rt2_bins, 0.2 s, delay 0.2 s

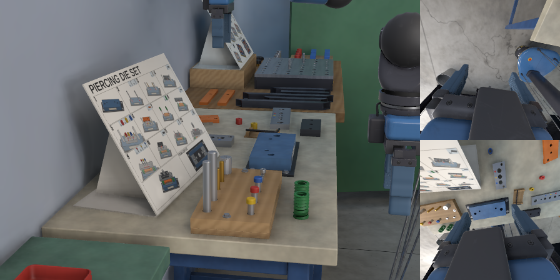R 625 -1 296, 0 0 -100, 0 -100 0, 94. L 241 702 173, 0 0 -100, 0 -100 0, 94. Base. Camera 341 1611 513, 18 -94 -28, -98 -19 -1

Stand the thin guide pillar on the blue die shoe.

0 128 128 128 128 128 128 0 147 115 130 128 128 116 109 128 128 128
